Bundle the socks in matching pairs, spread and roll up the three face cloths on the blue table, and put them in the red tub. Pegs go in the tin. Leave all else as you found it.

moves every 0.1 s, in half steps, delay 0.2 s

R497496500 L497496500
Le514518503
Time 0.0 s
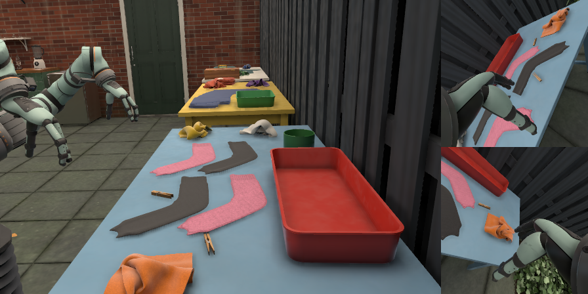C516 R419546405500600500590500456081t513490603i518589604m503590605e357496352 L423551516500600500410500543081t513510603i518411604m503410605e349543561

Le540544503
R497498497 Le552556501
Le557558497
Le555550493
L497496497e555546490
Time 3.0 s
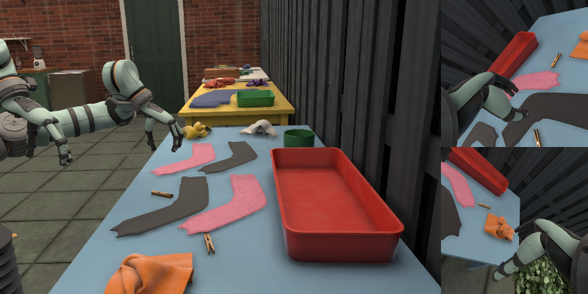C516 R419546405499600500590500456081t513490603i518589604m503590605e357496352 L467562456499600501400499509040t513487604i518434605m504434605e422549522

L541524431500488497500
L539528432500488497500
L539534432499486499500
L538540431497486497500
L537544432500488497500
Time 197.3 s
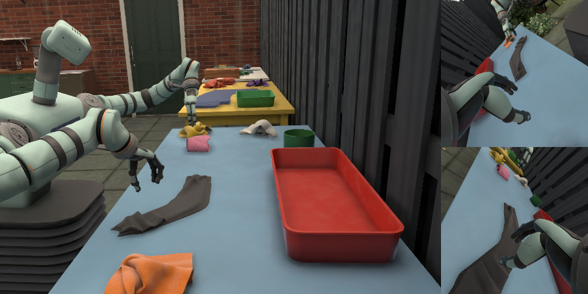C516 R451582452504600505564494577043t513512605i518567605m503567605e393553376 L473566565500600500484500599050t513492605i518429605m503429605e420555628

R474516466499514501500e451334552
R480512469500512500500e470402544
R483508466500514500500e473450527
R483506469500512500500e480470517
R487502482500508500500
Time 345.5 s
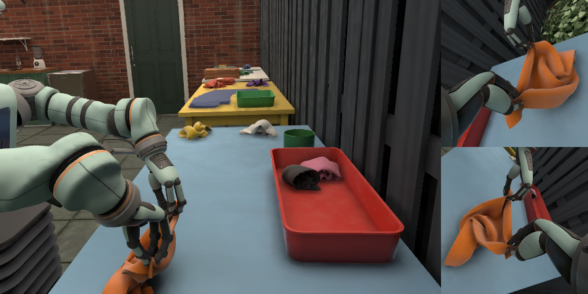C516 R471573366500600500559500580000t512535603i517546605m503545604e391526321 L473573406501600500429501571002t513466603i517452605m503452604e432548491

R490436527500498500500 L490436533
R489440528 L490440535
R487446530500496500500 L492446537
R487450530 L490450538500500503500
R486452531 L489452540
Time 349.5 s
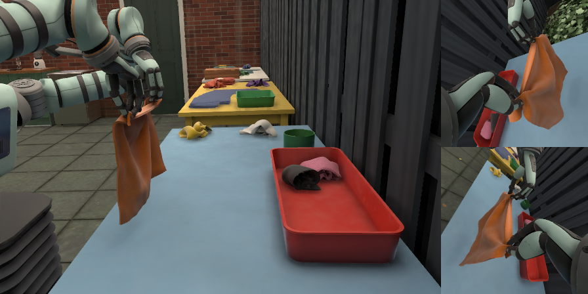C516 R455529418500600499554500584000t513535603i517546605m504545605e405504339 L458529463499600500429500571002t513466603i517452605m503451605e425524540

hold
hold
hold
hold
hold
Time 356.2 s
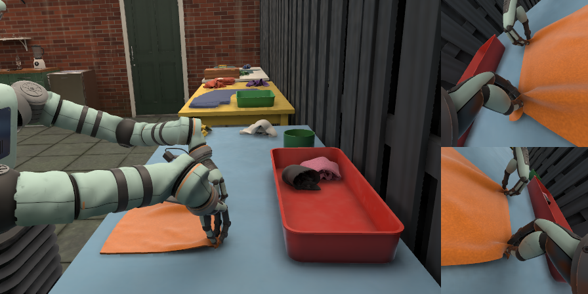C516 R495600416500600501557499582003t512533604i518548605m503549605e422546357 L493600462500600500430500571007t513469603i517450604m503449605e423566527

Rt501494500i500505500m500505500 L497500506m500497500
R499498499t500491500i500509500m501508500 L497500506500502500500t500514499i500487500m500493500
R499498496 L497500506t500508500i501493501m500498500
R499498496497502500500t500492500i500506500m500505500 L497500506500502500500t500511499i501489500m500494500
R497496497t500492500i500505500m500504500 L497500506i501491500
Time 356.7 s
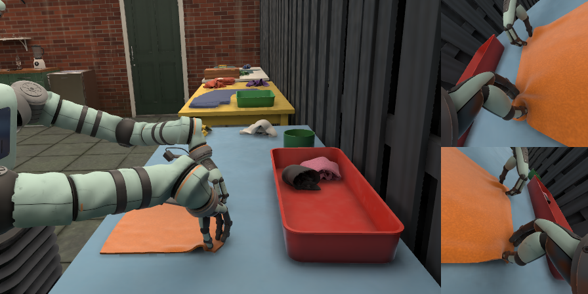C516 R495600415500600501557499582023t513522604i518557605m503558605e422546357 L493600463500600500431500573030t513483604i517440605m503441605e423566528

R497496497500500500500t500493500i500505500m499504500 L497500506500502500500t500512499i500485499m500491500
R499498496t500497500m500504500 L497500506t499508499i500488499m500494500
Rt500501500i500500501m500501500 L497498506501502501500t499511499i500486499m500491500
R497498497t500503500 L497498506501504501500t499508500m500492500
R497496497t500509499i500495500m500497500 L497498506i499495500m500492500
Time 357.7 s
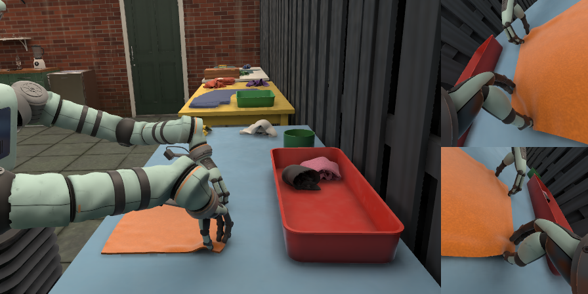C516 R496600413500600500557500582021t513526603i518557605m504560605e422546356 L493601466500600501434499575063t512500604i517420605m503427605e422566530

Rt499497501m500498501 Li500512498m500509499
Ri500501501 Lt500496499m500509500
Rt500498501 Lt499501500i500504499
Rt500498501 L497496500t499504501i500501500m500504501
hold
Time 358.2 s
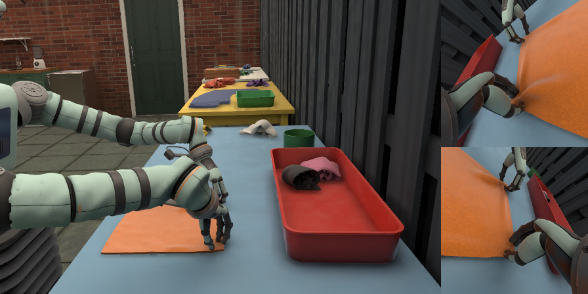C516 R496600413500600500557500582018t513526603i518556604m504557605e422546356 L493601466500600501434499575018t514472602i518442604m503442604e422566530

Rm500499500 Lt500504502i500500501
Lt500503501
hold
L499498501501500501500t500503500i500499500m500498500
L500496500503502503500t500506501i500496500m500494501
L499496499504502504500t500507501i500495500m500492501
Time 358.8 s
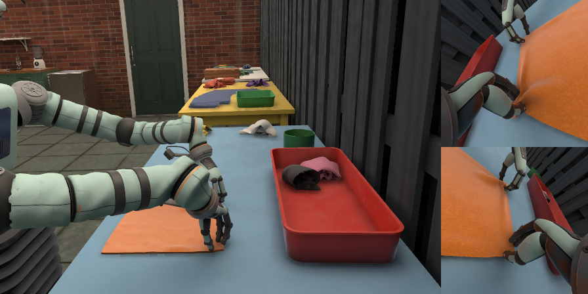C516 R496600413500600500557500582019t513524604i518556605m504556605e422546356 L493601466500600501434499575020t513476604i518443605m503446605e422566530

L500496500506500506500t500506501
L503496500510500507500t500505500i500497500m500496500
L504496499511500508500m500497500
R497498500 L504496499507500507500t500501500
L506496500504500504500m500498500
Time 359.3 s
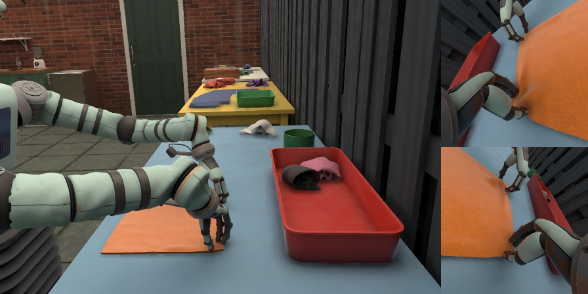C516 R496600413500600500557500582019t513524604i518556605m504556605e422546356 L493600466494600507435491575034t513484605i518437605m503438605e425563526

L508496503503500503500t500499500i500499501
L510498504
L511498503501500501500
L513498504m500499501
L513498504
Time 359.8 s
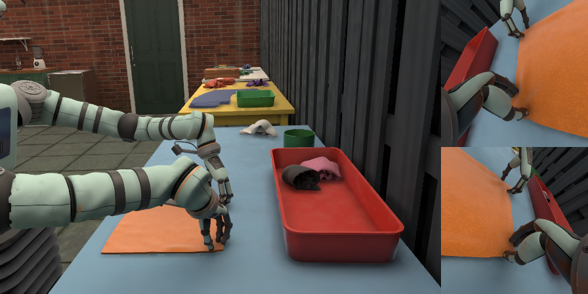C516 R496600413500600500557500582019t513524604i518556605m504556605e422546356 L496600467490599510435486575035t513485605i518437606m503437605e427561523

L511498503
L508498503i500500499
L506498503503500500500
hold
Li500501500
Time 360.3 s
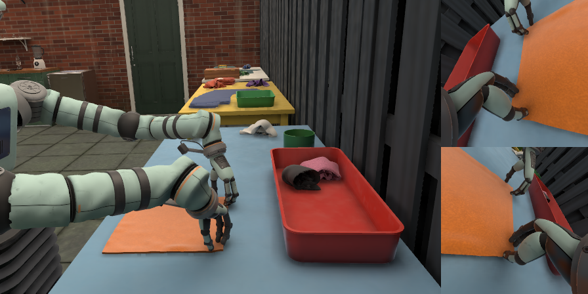C516 R496600413500600500557500582019t513524604i518556605m504556605e422546356 L499600467490599511435485575035t513484604i518437606m503437605e428559520

hold
Lm501500500
R497494500 L497496503
R497482500t500497500i500502500m500502500 L499486504497498497500i499501500
R497470500t500494500i500504500m500505500 L500474503496498496500m499500500
R496464501499506499500t500493500i500506500m500506500e503474500 L497466503497494497500m499500500
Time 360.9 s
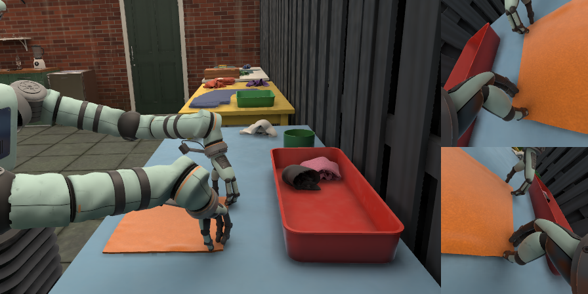C516 R496600413500600500557500582019t513524604i518556605m504556605e422546356 L500600468490599512435484575035t513484604i518437605m504437605e429559519

R493460501497514500500t500494500m500505500 L492462503497490497500
R483458503497522503500 L480462500497482497500
R473462507497528503500 L469464497497476497500
R465466510499530501500 L459466499499476499500i501500500
R456470510500530503500 L449470497499476499500
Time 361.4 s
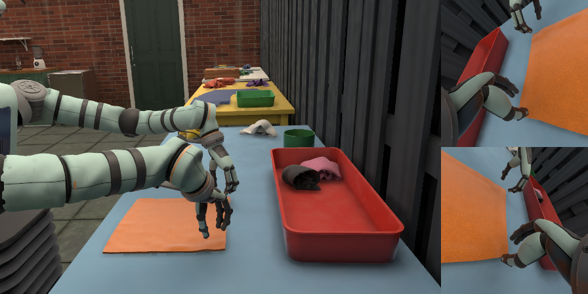C516 R494591413499600499565502576033t513517604i518562605m504562605e421538353 L499592468492599508428489569034t513484604i517438605m503437605e428557524

R452476511499532504500 L445476496499476499500
R451480513497532503500 L443480497499476499500
R451484513497530503500 L446484497499474501500e492504520
R451488510499530504500 L446488497499474501500
R451490510500532503500 L446490497500476500500
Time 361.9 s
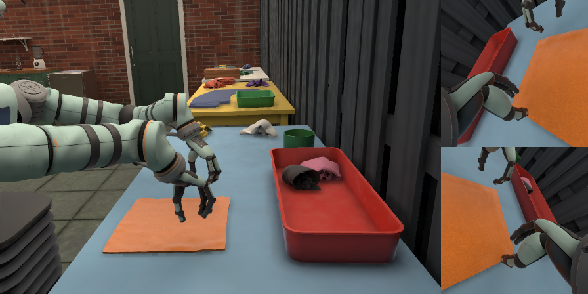C516 R483584416497600497585504553034t513516604i518563605m504563605e418526348 L485585467493600505414492550034t513484604i518438605m503437605e424556534

R448490510500532503500e500472508 L445490496501476501500
R443490509500532503500 L443490497500476503500
R441490509500532503500 L441492497500476503500
R439492510500530503500 L438494497501476501500
R439494510500530503500 L439494496501478501500
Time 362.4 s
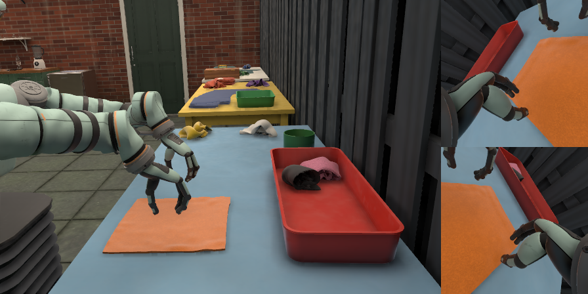C516 R469582419494600498596506526034t513516604i518563605m504563605e417519348 L471582466492600502404492528034t513484604i518438605m503437605e423554539

R443496509499526504500 L446494497501480501500
R453496507499522504500 L455496500501484501500
R465498504499516501500 L465496499499488501500
R475498503499510501500 L476496499499492501500
L487498499501496501500
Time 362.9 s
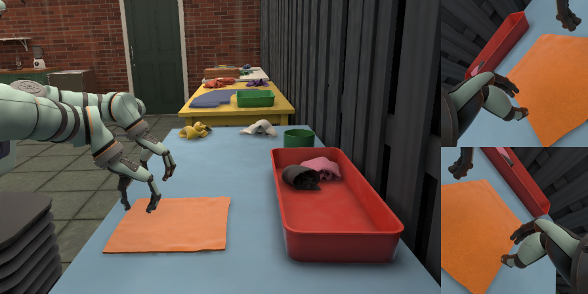C516 R454581421492600500600508500034t513516604i518563605m504563605e417513351 L456582466492600501401492509034t513484604i518438605m503437605e423549540

R496498501
R497498500
L497496500
B498500500
B489502500
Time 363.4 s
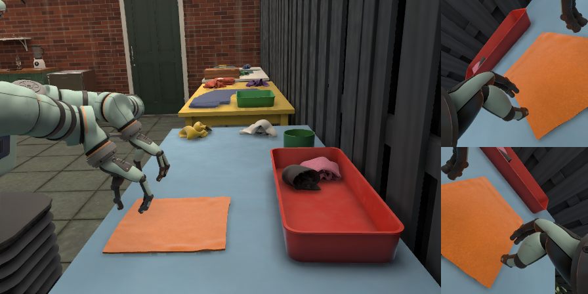C516 R451582422491600500600509495034t513516604i518563605m504563605e418512353 L453582465491600500400491505034t513484604i518438605m503437605e424548540

B476504499
B467505499
B467505499
B479504499
hold
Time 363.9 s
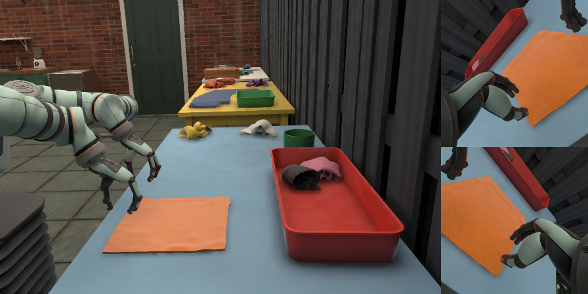C516 R442582423491600500599509495034t513516604i518563605m504563605e408511354 L444582467491600500401491505034t513484604i518438605m503437605e415547542

hold
hold
hold
hold
hold
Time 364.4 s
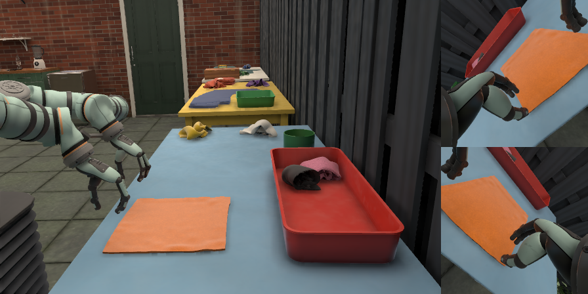C516 R438583424490600500599509495034t513516604i518563605m504563605e403512355 L440583468490600500401490505034t513484604i518438605m503437605e410548543

hold
hold
hold
hold
R496502499 L496500499
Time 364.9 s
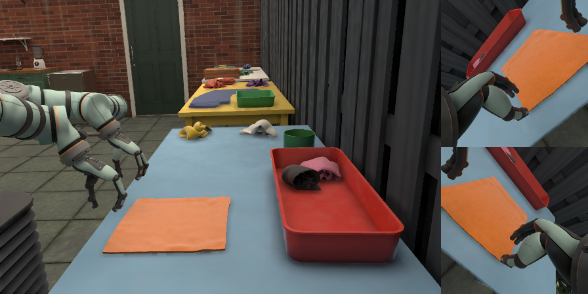C516 R436582424491600500599509495034t513516604i518563605m504563605e403512355 L439582468491600500401491505034t513484604i518438605m503437605e410548543

R496508499 L497508494
R499516499 L500518492
R500524497500500497500 L501524490500500497500
R500532497501500496500 L503530489
R497538497 L500536489500500497500
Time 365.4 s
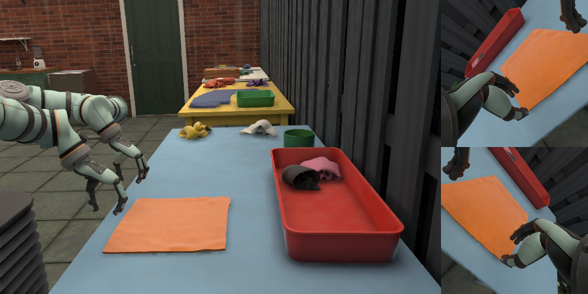C516 R436585424492600500600508495034t513516604i518563605m504563605e404514355 L439585467492600501400492505034t513484604i518438605m503437605e410551541

R497540497500500497500 L499540490499500496500
R499538499500500497500 L499540496
R497534500 L499534499500500497500
R497528500501500499500 L499526499
R497520500 L497520500
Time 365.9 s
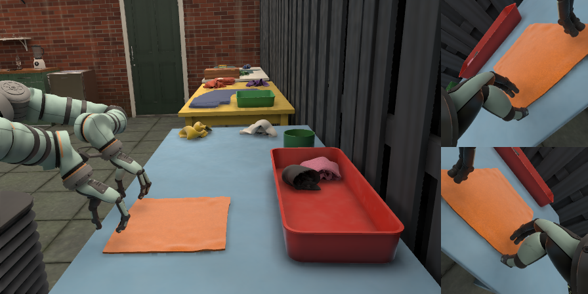C516 R437595423494600500600506495034t513516604i518563605m504563605e406521356 L440595465494600500400494505034t513484604i518438605m503437605e409558540

R497514500 L497512500
L497504500
L497500500
hold
Li499499500
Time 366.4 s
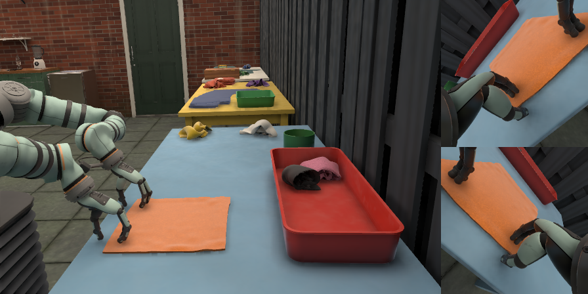C516 R436600423495600501600505495034t513516604i518563605m504563605e406525356 L440600465495600500400495505034t513484604i518438605m503437605e407561540

hold
R494500500 L494498500
R492500500m499500500 L490498501i500499501
R489498500499500499500 L484498501m500501500
R483500500 L480500500
R479500501 L475500500500500497500i500501500
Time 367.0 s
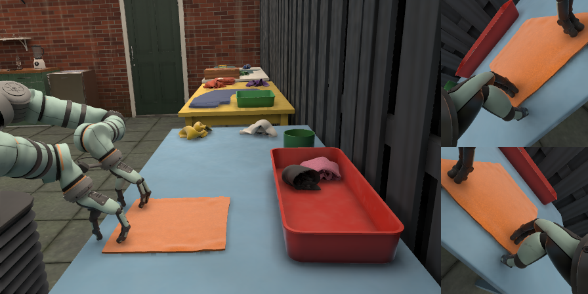C516 R435600423495600500600505495034t513516604i518563605m503563605e406525356 L438600465495600500400495505035t513484604i517436606m503437605e407561540

R476500501500500497500 L472500500
R473500501500500494500 L470500501500500497500i500502499
R470502501500500494500 L469502503500500494500
R467502502499500493500i500499501m501500501 L470502501500498492500i501502499
R469502503499500490500 L470502501500498492500
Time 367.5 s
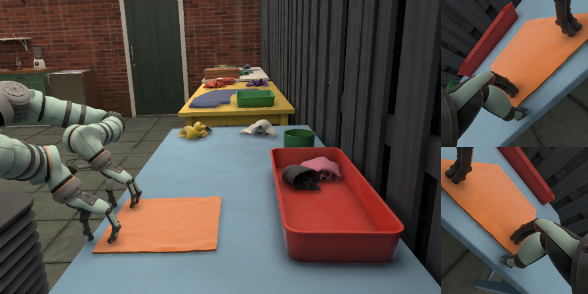C516 R430601423499600500600501495035t513516604i518563605m503563605e407526356 L432601465498600500400498505035t513484604i517437605m503437605e406562541

R473502501500500486500 L472502500499500487500
R476504501500500483500m500499500 L477502500499500482500i500501500
R479506501497500480500i500498499m500498500e511516523 L480504500499500479500i500501501
R482506501499500479500e510524521 L480506500500500477500
R482506501500500477500e504544510 L482506501500500477500
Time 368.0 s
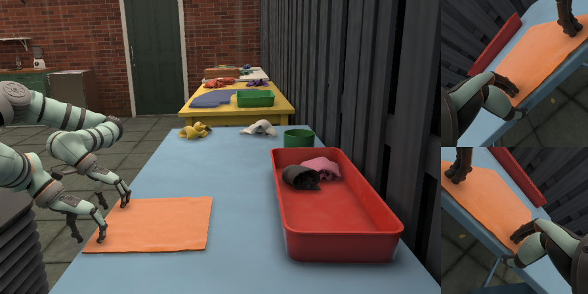C516 R424601424512599499599488495035t513516604i518563606m504564606e408529358 L426601465512599499401512504034t513484604i518438605m503438605e404566541

R483506500499500476500e499562501 L483504500500500477500i499501500
R484508501497500477500e494574500 L484504499500500477500
R484506501499500479500e489578494 L484506499499500479500
R484506501500500477500m500497499e482580490 L486506500497500477500
R486508500499500476500e475582489 L486504500499500476500
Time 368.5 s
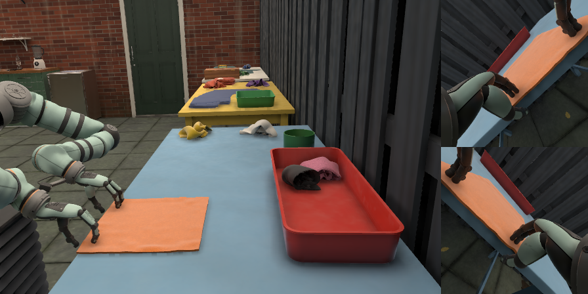C516 R421603424533594498594466495035t513516604i518562605m504564606e409541361 L423603465534594499406534504035t513484604i517437606m503437605e400573540

R486506500499500476500e470578490 L486504500500500477500i500502499m501502500e482522499
R486506500499500476500m499497499e470568493 L489506500500500477500e477528500
R489506500499500476500e472560494 L489506500499500476500e477526503
R490506501500500477500e473550496 L492504500499500476500e479522501
R492504500500500480500i501499500e479538499 L494504500500500480500
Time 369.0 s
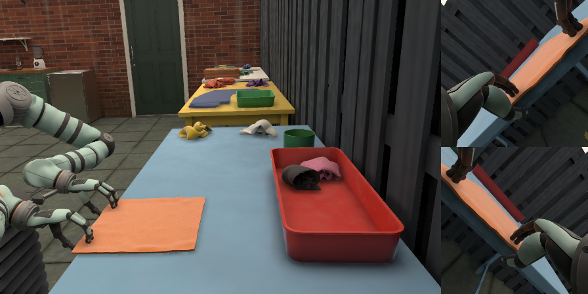C516 R418604424553585497584447496034t513516604i518563605m503563605e401563358 L420604466553585498416553504034t513484604i517438605m504437605e396580540

R493504501500500483500 L494504500499500484500m499502500
R496504501499500487500 L494502500500500489500
R496502499499500490500m501498500e490512499 L494500500500500492500e493504501
R497500500 Li501500500
hold
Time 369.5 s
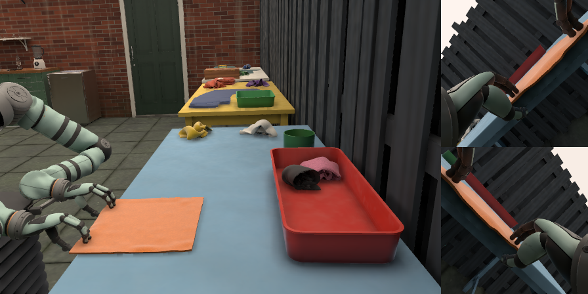C516 R417605424566575496575434496034t513516604i518563605m503563605e396573358 L419605466566575497425566504034t513484604i517438605m503437606e392584540

Ri499498499
Lm500502499
Rt500502500i499496500m500496500 Lt500497500i500502500m500505499
R500498500t500504500m500495500 L500498500t500495500i499504500m500506499
R500496500t500504500m500495500e499498496 L503496500m500505500
R503496500t500504500i500495500m500494500e497500494 L503494500t500496500i500504500m500505500
R503496500t500504500i500495500m500494499e500498494 L503494500t500496500i500504500m500505500
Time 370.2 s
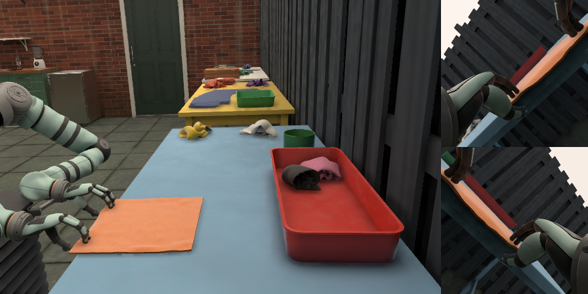C516 R417605424567574496574433496030t513518604i518561605m503561606e395574358 L419605466567574497426567503029t513481604i518439605m503439605e391584540

R503494500i500495500m500494499e500498494 L503496500t500496500i500504500m500506500
R504494499t500504500i500494499m500494499e499498496 L503494500t499496500i500504500m500506500
R503496500t500504500i500494500m500494500e499500496 L503494500t499496500i500504500m500506499
R503496500i500495500m500495500e499500496 L504496499t500496500i500504500m500507499
R503494500t500504500i500495500m500494500e499498496 L503494500t500496500i500505500m500506499
